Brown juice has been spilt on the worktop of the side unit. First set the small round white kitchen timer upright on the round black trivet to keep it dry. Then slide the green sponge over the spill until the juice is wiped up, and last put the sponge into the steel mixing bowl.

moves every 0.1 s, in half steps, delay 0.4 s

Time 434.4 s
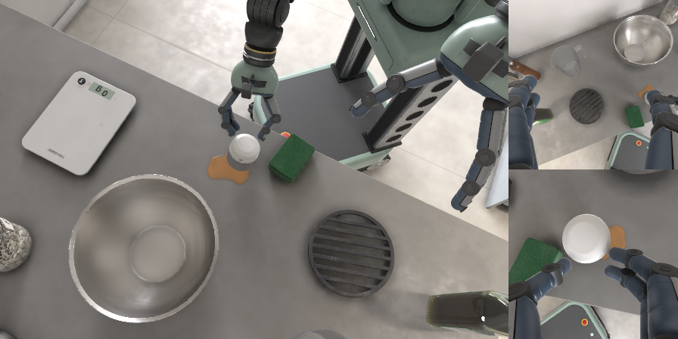C571 R511687334488581443402500520035t500469644i512522645m488519644e528636393 L553602290459579453435511575126t500575645i512426647m488426647e583570337

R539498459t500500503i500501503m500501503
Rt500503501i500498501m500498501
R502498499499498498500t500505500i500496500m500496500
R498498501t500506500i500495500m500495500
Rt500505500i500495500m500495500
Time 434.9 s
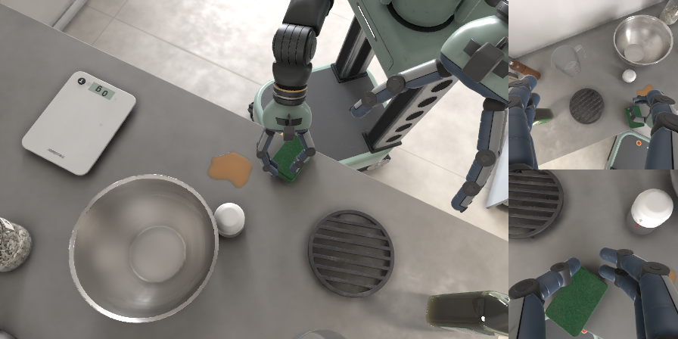C571 R527687316499581442400500500022t500476645i512516645m488514645e535636375 L553602290459579453435511575126t500575645i512426647m488426647e583570337

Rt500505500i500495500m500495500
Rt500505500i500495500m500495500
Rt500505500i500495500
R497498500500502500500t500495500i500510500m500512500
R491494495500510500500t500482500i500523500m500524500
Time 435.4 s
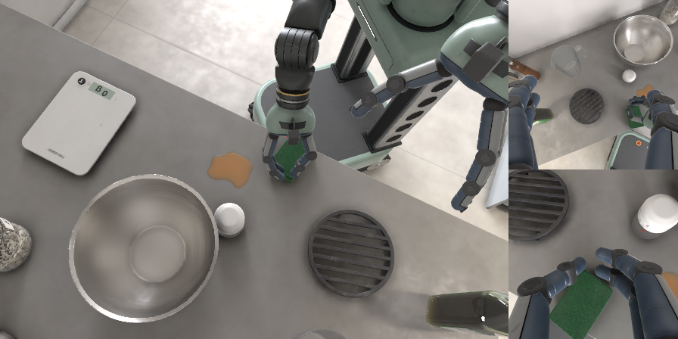C571 R529687314501581441400500498009t500483646i512510647m488509647e536636373 L553602290459579453435511575126t500575645i512426647m488426647e583570337

R483490488498520501500t500470500i500529500m500533500
R472484481498532501500t500468500i500535500m500535500
R465482474496542501500
R458482469496548501500
R456486466496552501500
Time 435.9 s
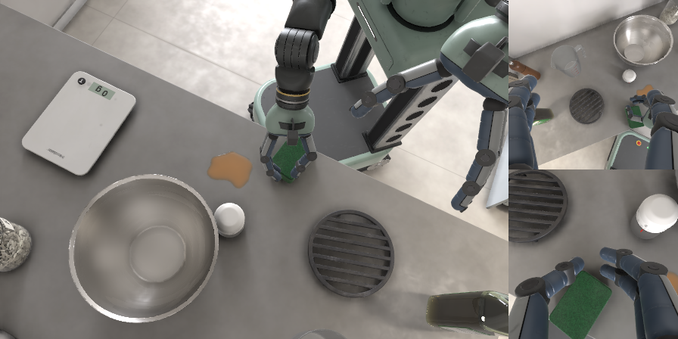C571 R528687313500581441400500500028t500476646i512521647m488521647e536636373 L553602290459579453435511575126t500575645i512426647m488426647e583570337

R453488463497552502500
R453492463497552502500
R453494460497552502500
R455496462496554501500
R455498462494552502500
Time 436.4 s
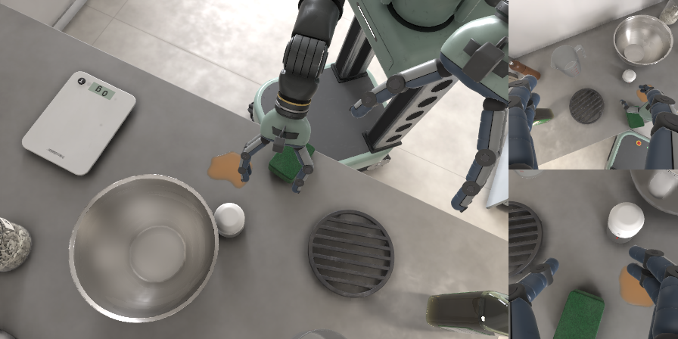C571 R521684308482580443405500530084t500449646i512550647m488550647e538635368 L553602290459579453435511575126t500575645i512426647m488426647e583570337

R455500462495548504500
R452502462497536502500
R454504465498522501500
R466502476
R480502488
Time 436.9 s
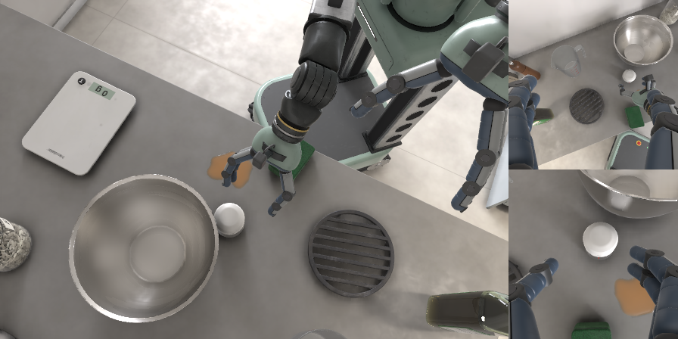C571 R511684300462578451421500561085t500449646i512551647m488550647e540635355 L553602290459579453435511575126t500575645i512426647m488426647e583570337

hold
hold
hold
R496514498t500502500
R492534493t500506500i500497500m500497500
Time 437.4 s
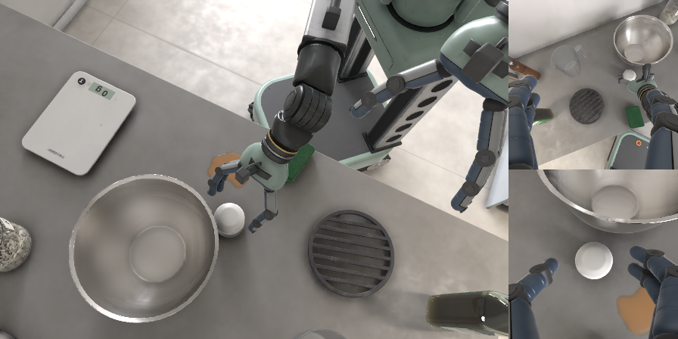C571 R504685294455578456430500571085t500449646i512551647m488550647e538636346 L553602290459579453435511575126t500575645i512426647m488426647e583570337

R490560490t500502500m500498500
R487574490t500505500i500496500m500496500
R489574493t500497500i500499500m500499500
R493564498t500503500i500496500m500496500
R497550500t500498500i500501500m500501500
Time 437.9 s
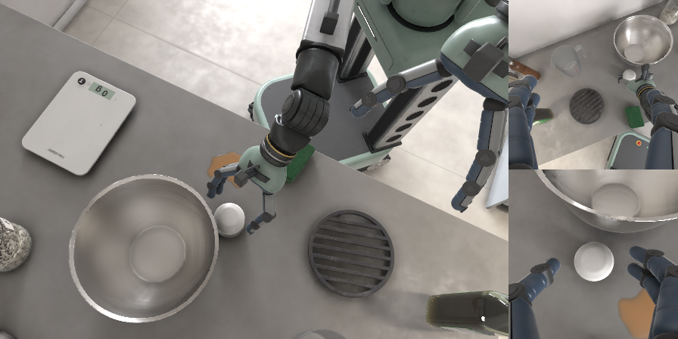C571 R504688293455578456430500571080t500452646i512549647m488549647e537638345 L553602290459579453435511575126t500575645i512426647m488426647e583570337

R498536501i500501500
R498522501
hold
hold
hold
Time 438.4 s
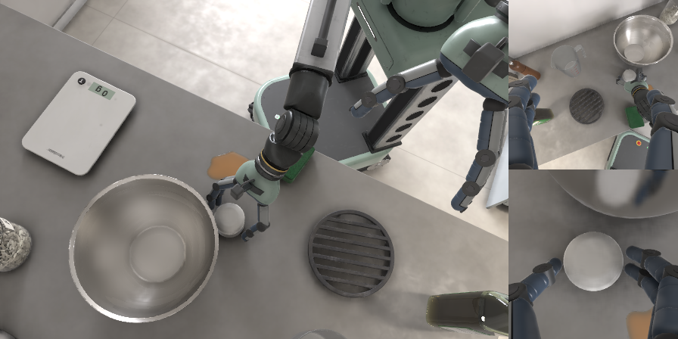C571 R502701292455578456430500571077t500453646i512547647m488547647e536649343 L553602290459579453435511575126t500575645i512426647m488426647e583570337

hold
Rt500505500i500495500m500495500
hold
Ri500495500m500495500
Ri500495500m500495500
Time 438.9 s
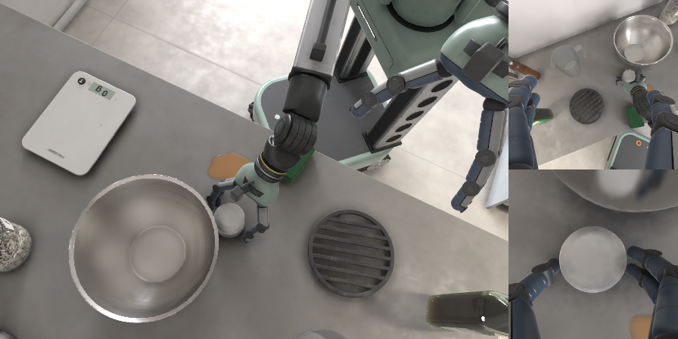C571 R502703292455578456430500571079t500451646i512548647m488548647e536652343 L553602290459579453435511575126t500575645i512426647m488426647e583570337

Rt500501500i500495500m500495500
Rt500504500i500495500m500495500
Ri500495500m500495500
Rt500504500i500495500m500495500
Rt500505500i500495500m500495500
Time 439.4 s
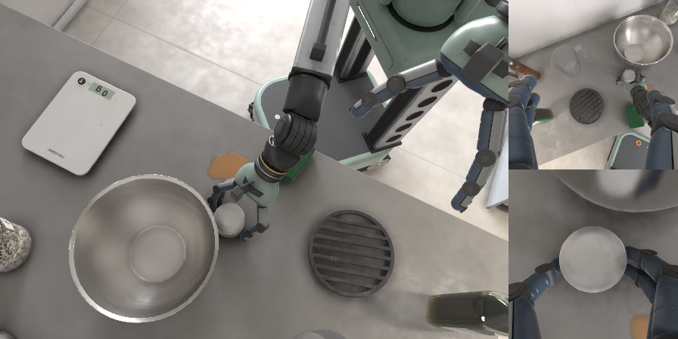C571 R502703292455578456430500571068t500456646i512541647m488541647e536652343 L553602290459579453435511575126t500575645i512426647m488426647e583570337

Rt500505500i500495500m500495500
Rt500503499i500498499m500498499
Rt500509498i500493499m500493499
Rt500515497i500489498m500489498
Rt500516497i500488498m500488498
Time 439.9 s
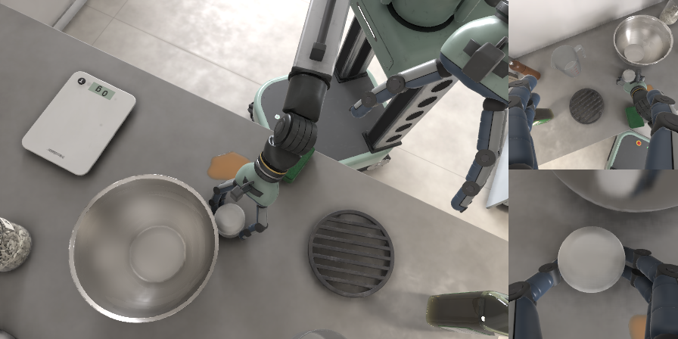C571 R502703292455578456430500571058t500461646i512536647m488536647e536652343 L553602290459579453435511575126t500575645i512426647m488426647e583570337

R503486500t500517497i500487498m500486498
R510464500
R520444497500492500500
R533432494500478500500
R547434491500464500500
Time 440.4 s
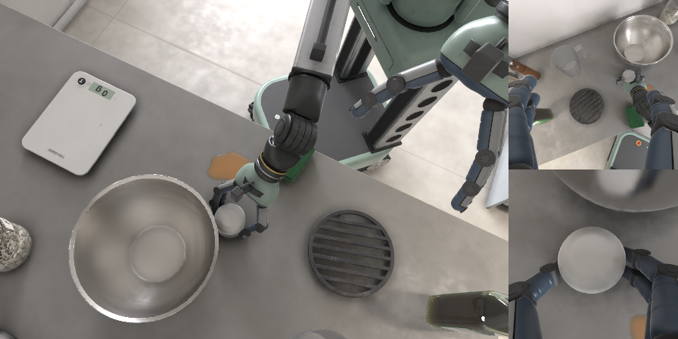C571 R502703292455578456430500571056t500462645i512535647m488535647e536652343 L553602290459579453435511575126t500575645i512426647m488426647e583570337

R558442490500456500500
R569456487500452500500
R574466485500450500500
R579478484499450498500
R580486483499450498500
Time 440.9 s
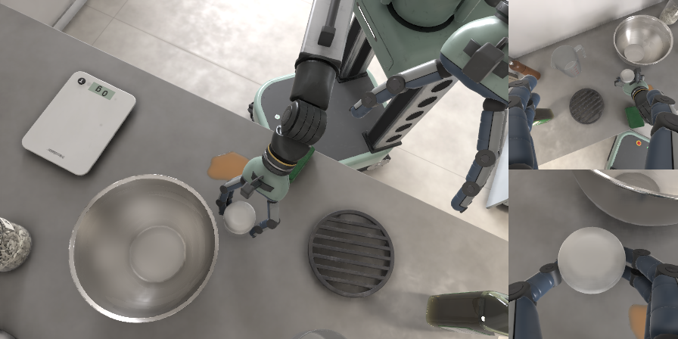C571 R508693291461578451422500562055t500462645i512534647m488535647e538644344 L553602290459579453435511575126t500575645i512426647m488426647e583570337

R580492483499450498500
R580494483500450500500
R580496483500450500500
R580496483500450500500
R582496481499450498500
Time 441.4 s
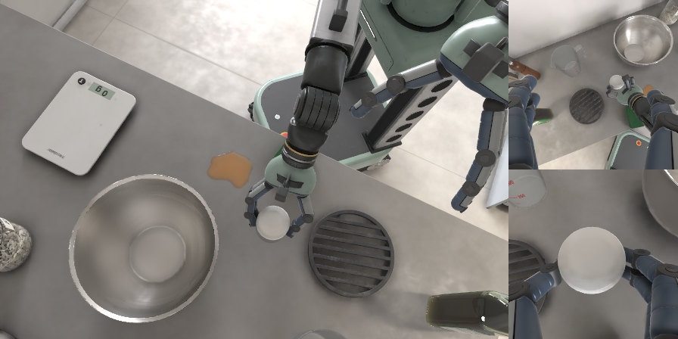C571 R524688287480578441405500532055t500462645i512534647m488535647e541639348 L553602290459579453435511575126t500575645i512426647m488426647e583570337

R582496481499452498500
R581498480499452498500
R579502481499450498500
R578508482500450500500
R575518482500450500500
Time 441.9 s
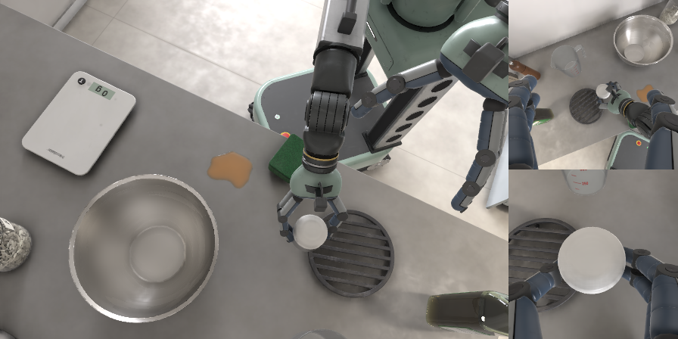C571 R539688283499578438400500502055t500462645i512534647m488535647e545638346 L553602290459579453435511575126t500575645i512426647m488426647e583570337

R567530485500458500500
R551546488499472498500
R535550493
R518542496
R508528501
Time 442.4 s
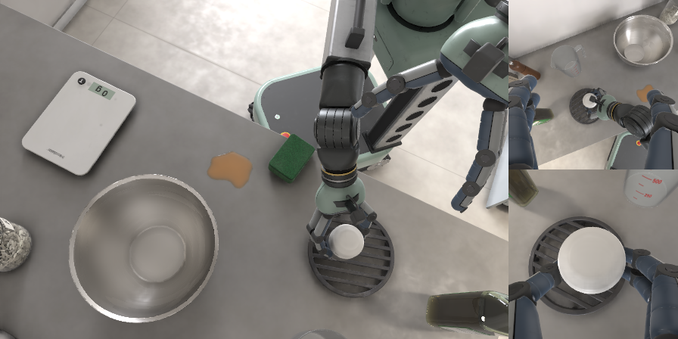C571 R556689279520578441405500468055t500462645i512534647m488535647e548640340 L553602290459579453435511575126t500575645i512426647m488426647e583570337

hold
hold
hold
R498500501t500512498i500490498m500490498
Rt500504500i500497500m500497500
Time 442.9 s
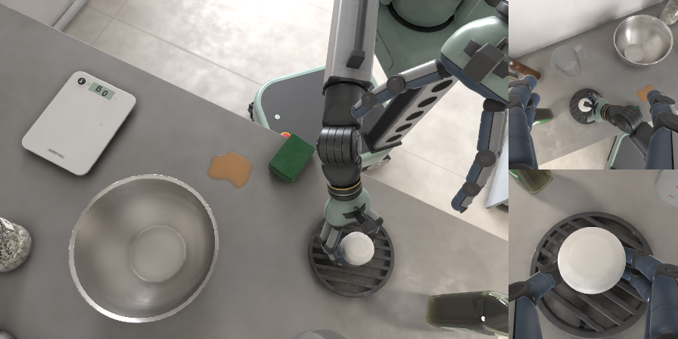C571 R563698277527578443410500457055t500462645i512534647m488535647e550648337 L553602290459579453435511575126t500575645i512426647m488426647e583570337

Rt500499500i500501500m500501500
Rt500497500i500503500m500503500
Rt500495500i500505500m500505500
Rt500484500i500518500m500518500
Rt500483500i500519500m500519500
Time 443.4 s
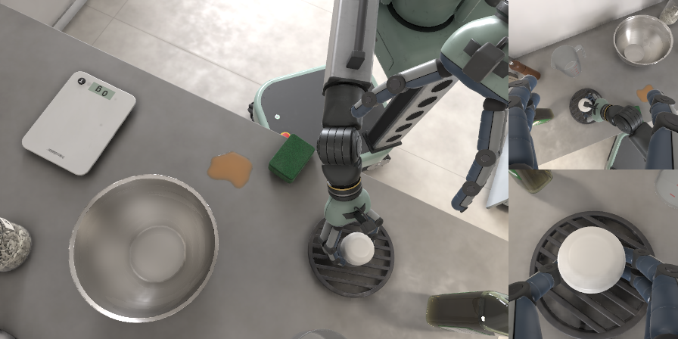C571 R563699277527578443410500457056t500462645i512535647m488535647e550648337 L553602290459579453435511575126t500575645i512426647m488426647e583570337

Rt500488500
Rm500506499
Rt500499500
hold
hold
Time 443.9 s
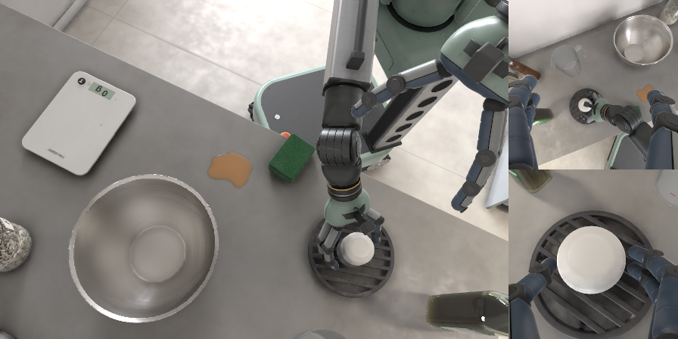C571 R563699277527578443410500457091t500445646i512552647m488553647e550648337 L553602290459579453435511575126t500575645i512426647m488426647e583570337

R498494504
R495474509
R491448517
R487416528
R481394540500504500500
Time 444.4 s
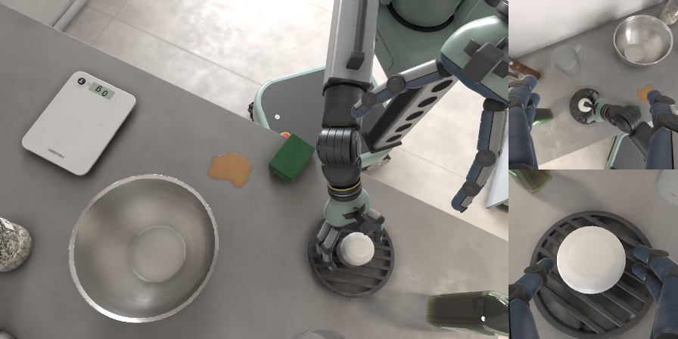C571 R563699277527578443410500457096t500443646i512556647m488556646e550648337 L553602290459579453435511575126t500575645i512426647m488426647e583570337

R473398557503518500500
R467416572503532500500
R460448585504542499500
R456474596504548499500
R452494601504550499500
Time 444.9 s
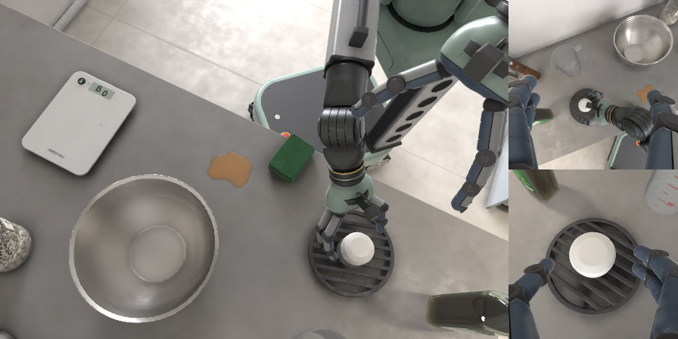C571 R561686282526578443409500458096t500443646i512556647m488556646e549639340 L553602290459579453435511575126t500575645i512426647m488426647e583570337

R452502604506550501500
R452508604506550501500
R452512601506550501500
R452518601504552502500
R453526598504552502500
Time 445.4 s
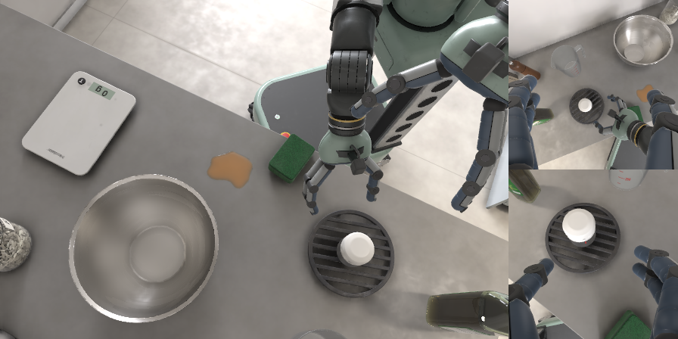C571 R553678299509579440401501486096t500443646i512556647m488556646e551630358 L553602290459579453435511575126t500575645i512426647m488426647e583570337

R456534596504550502500
R460542588504546499500
R466542573504538499500
R472538558503526500500
R481524538
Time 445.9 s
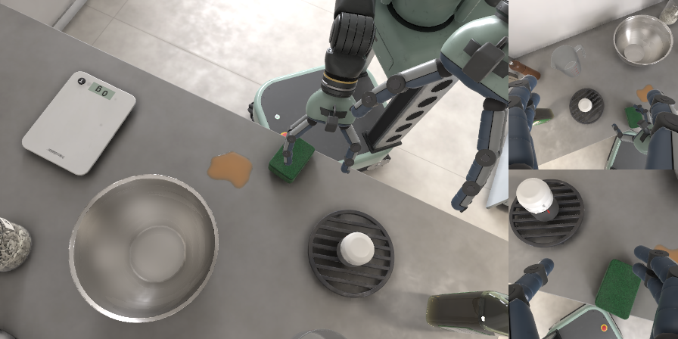C571 R543682319488581443402501521096t500443646i512556647m488556646e554631377 L553602290459579453435511575126t500575645i512426647m488426647e583570337

hold
hold
R498500501500502500500
hold
hold
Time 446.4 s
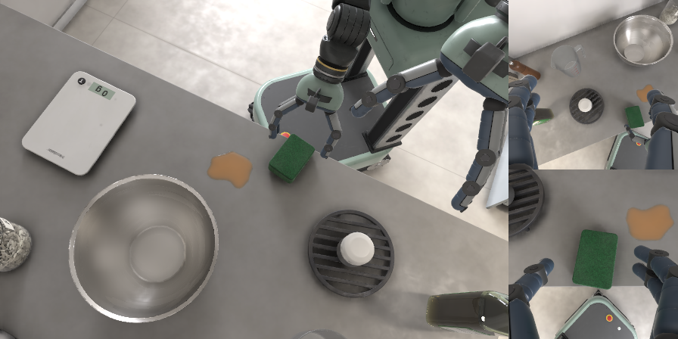C571 R537689332477582448409500541096t500443646i512556647m488556646e555637388 L553602290459579453435511575126t500575645i512426647m488426647e583570337

hold
R494520492t500503500i500499500m500498500
R490540485t500509501i500495501m500494501
R488558481t500504500i500498500m500497500
R490564485t500508500i500494500m500494501
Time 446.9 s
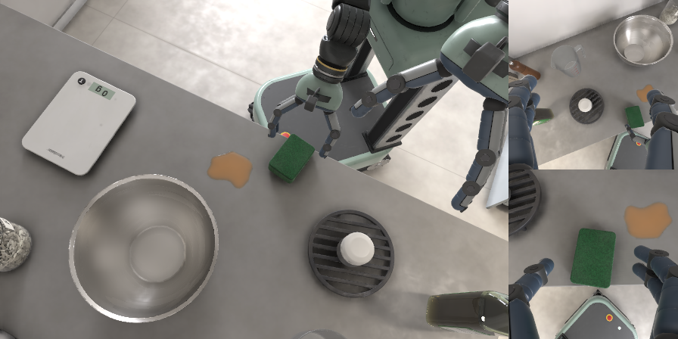C571 R537690332476582448409500542096t500443646i512556647m488556646e555638388 L553602290459579453435511575126t500575645i512426647m488426647e583570337

R494556489t500496499i500501499m500500499
R496544495t500502500i500497500m500496500
R499526498t500496500i500502500m500502500
R498514501i500501500
hold
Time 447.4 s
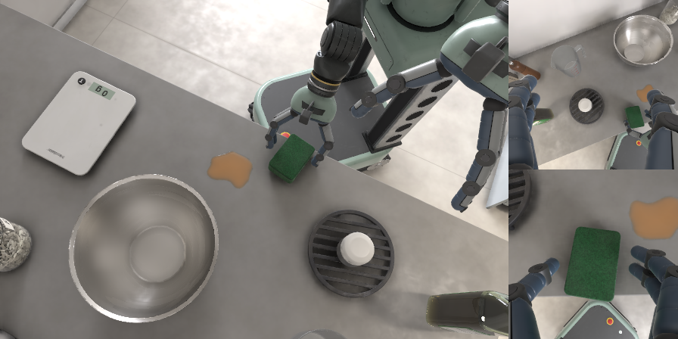C571 R535699329476582448409500542084t500451646i512551647m488551647e554644385 L553602290459579453435511575126t500575645i512426647m488426647e583570337

hold
hold
Rt500507500i500494500m500495500
Rt500513500i500488500m500489500
Ri500488500m500489500
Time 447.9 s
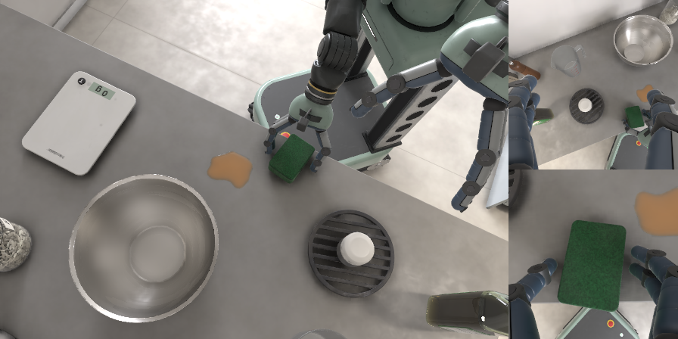C571 R535703328476582448409500542089t500447646i512553647m488552647e554649384 L553602290459579453435511575126t500575645i512426647m488426647e583570337

Ri500488500m500489500
Ri500489500m500488500
Rt500503500i500495500m500495500
Rt500509500i500495500m500495500
Rt500503499i500497499m500497499
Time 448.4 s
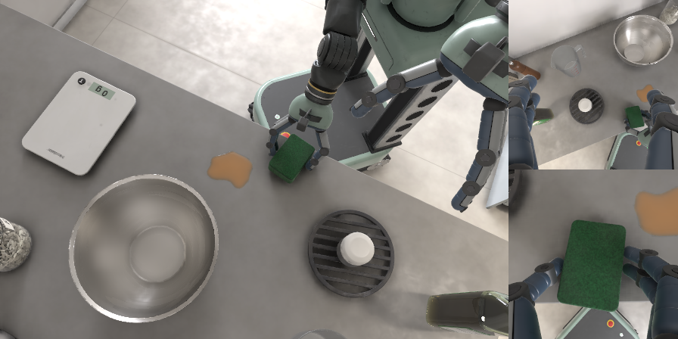C571 R535703328476582448409500542067t500458646i512542647m488542647e554649384 L553602290459579453435511575126t500575645i512426647m488426647e583570337

Rt500509498i500492498m500491498
Rt500514497i500486498m500486498
R496496501t500516497i500486498m500486498
R483484498t500515497i500487498m500487498
R465472492t500511498
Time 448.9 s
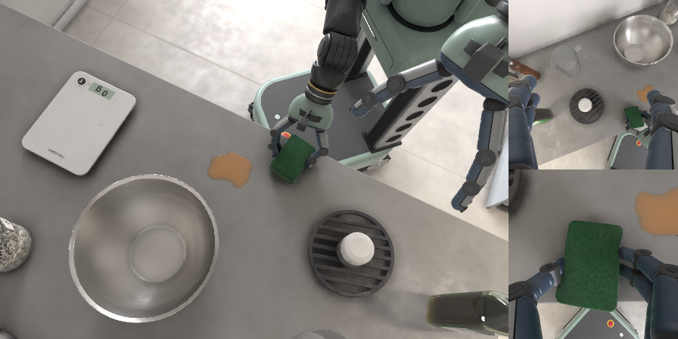C571 R535703328476582448409500542057t500461646i512536647m488534647e554649384 L553602290459579453435511575126t500575645i512426647m488426647e583570337

R437484481t500507499i500493499m500493499
R415504476500498500500t500504500i500495500m500495500
R404520481t500503500i500497500m500496500
R405522493t500502500i500497500m500497500
R410514505t500502500i500497500
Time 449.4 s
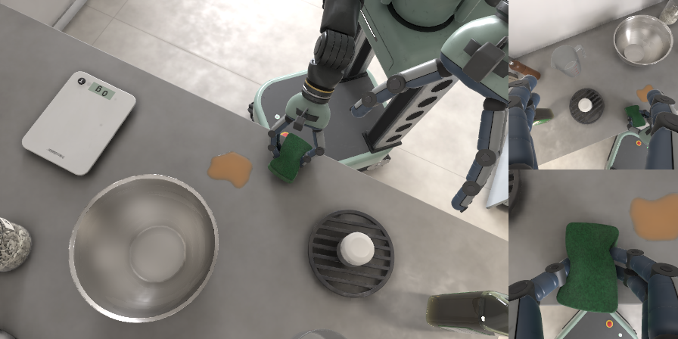C571 R532701328476582448409500542039t500470644i512526646m488525646e553647384 L553602290459579453435511575126t500575645i512426647m488426647e583570337

R410508512i500498500m500497499
R410504515t500503500
R408502516m500498499
R408500516
R410500515
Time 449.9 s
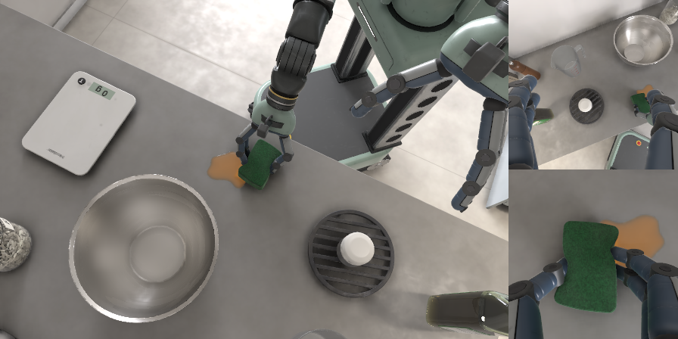C571 R515704325477582448409500541044t500466646i512528647m488526647e538649380 L554602290459579453435511575126t500575645i512426647m488426647e583570337

R417502507t500504499m500499500
R429502497i500498499
R457502481
R487502467
R523502464
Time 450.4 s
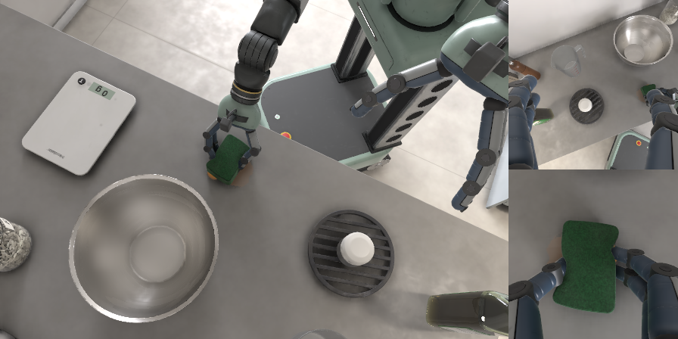C571 R499704327477582448409500541046t500464646i512528647m488526646e524650382 L554602290459579453435511575126t500575645i512426647m488426647e583570337

R552502469
R574502477t500504500
R585502482i500496500
R590502485
R592500484
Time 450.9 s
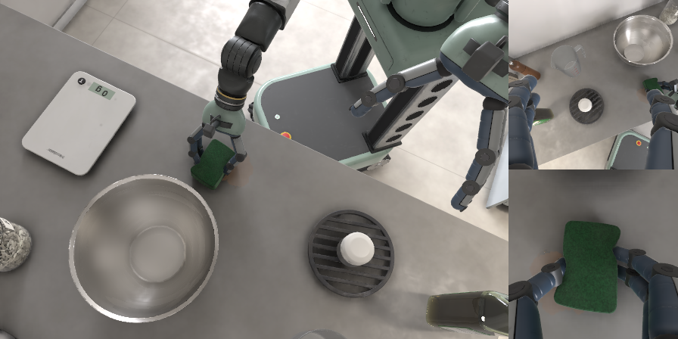C571 R492704323476582448409500541048t500464645i512530647m488529647e517650378 L553602290459579453435511575126t500575645i512426647m488426647e583570337

R587484485
R580468475
R561460445500502500500
R544464410
R527474379499502498500
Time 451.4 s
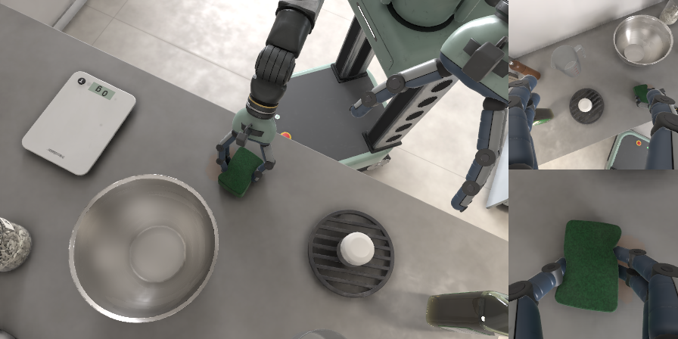C571 R508704320476582448409500541049t500464646i512531647m488529647e530650375 L553602290459579453435511575126t500575645i512426647m488426647e583570337

R516486365500502497500
R511498362499502498500
R507508370500502500500
R508524400
R505534432
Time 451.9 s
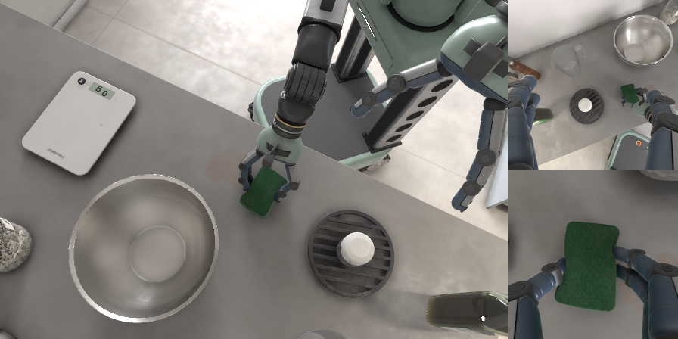C571 R518698308476582448409499542049t500464646i512530647m488529647e539645363 L553602290459579453435511575126t500575645i512426647m488426647e583570337

R501528466
hold
hold
hold
R500500503
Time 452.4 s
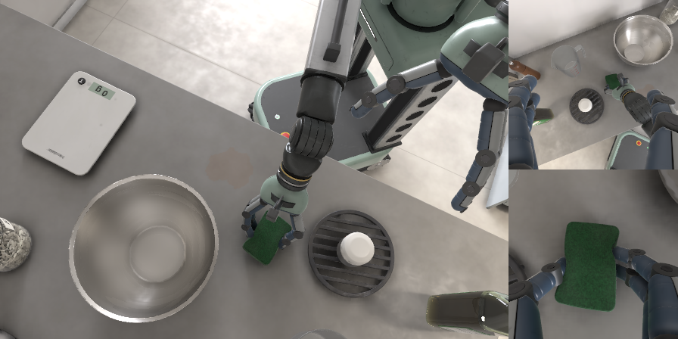C571 R520702283475582449410500543049t500464646i512530647m488529647e540648340 L553602290459579453435511575126t500575645i512426647m488426647e583570337

hold
hold
Lt500495500i500506500m500506500
Rt500499500i500502500m500503500 Lt500488500i500512500m500512500
R498498501t500490500i500514500m500514501 Lt500488500i500512500m500512500
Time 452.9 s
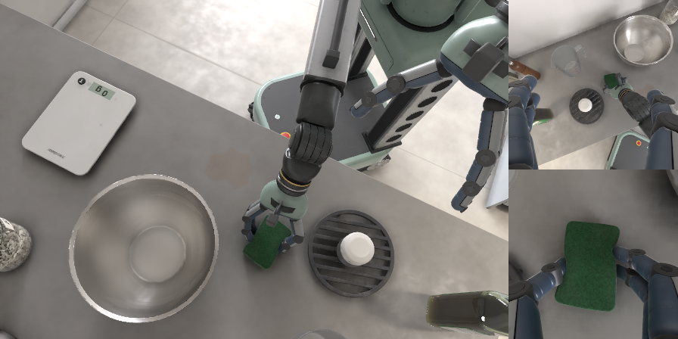C571 R520703282475582449410500543049t500464646i512530647m488529647e540649338 L553602290459579453435511575126t500575645i512426647m488426647e583570337

Rt500485500i500520500m500521500 Lt500490500i500511500m500511500
Rt500486499i500518499m500519499 Lt500493500i500510500m500510500
Lt500495500i500504500m500504500
Rt500497499i500504499m500505499 Lt500495500i500504500m500504500
Lt500501500i500503500m500503500
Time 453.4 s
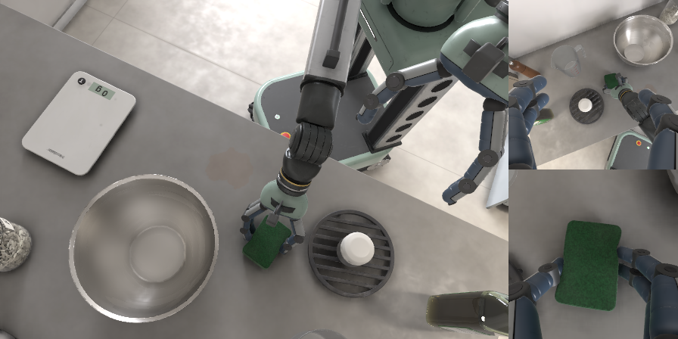C571 R520703282475582449410500543063t500457646i512538648m488537648e541650338 L553602290459579453435511575108t500563646i512439647m488439647e583570337

Lt500490501i500513500m500513500
Lt500498500i500501500m500501500
Lt500488500i500508500m500508500
Lt500502499i500495500m500495500
hold
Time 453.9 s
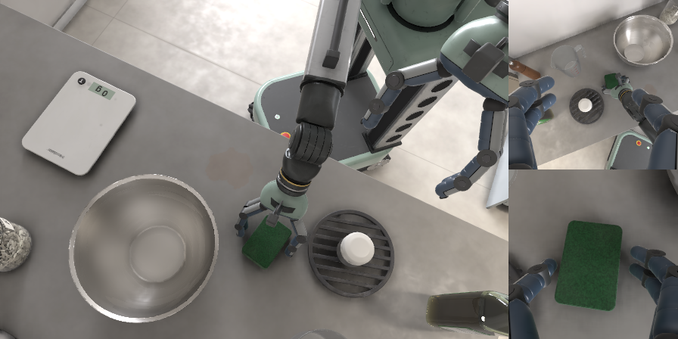C571 R520703282475582449410500543088t500447645i512552647m488552646e540650338 L553602290459579453435511575093t500557646i512447647m488447647e583570337

hold
hold
hold
hold
hold
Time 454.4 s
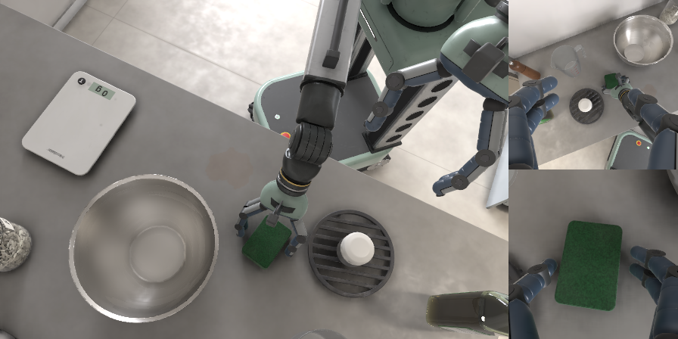C571 R520703282475582449410500543088t500447645i512552647m488552646e540650338 L553602290459579453435511575087t500553646i512449647m488449647e583570337

R500494503
R501474504
R502448509
R501416517
R496394531 L497502502
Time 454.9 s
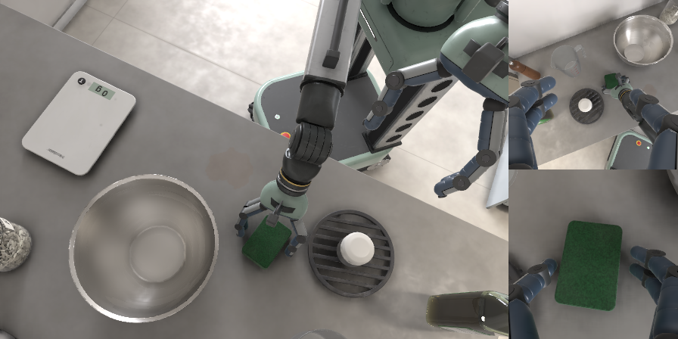C571 R520703282475582449410500543088t500447645i512552647m488552646e540650338 L553602290459579453435511575089t500554646i512448647m488448647e583570337

R479394557 L490522500500498500500
R462410584500502500500 L482548499503496500500
R445438605500504500500 L466580496504492502500
R435462618500506500500 L457606491506488501500
R430478624500508500500 L447620481506488501500
